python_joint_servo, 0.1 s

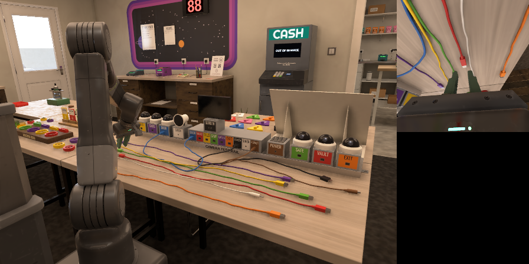R joints -41 27 89 28 44 -59, 449 355 62, 7 50 -86, -99 14 0, 23. Torso joints 299. Base. Camera -304 -561 453, 80 53 -29, 55 -84 -3
arm.servo_j([-0.707, 0.473, 1.547, 0.495, 0.771, -1.021])
arm.gripper.move(0.023)
torso.move(0.299)
base.move(0.000, 0.000, 0.000)

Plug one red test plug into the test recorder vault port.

arm.servo_j([-0.700, 0.505, 1.549, 0.537, 0.767, -1.103])
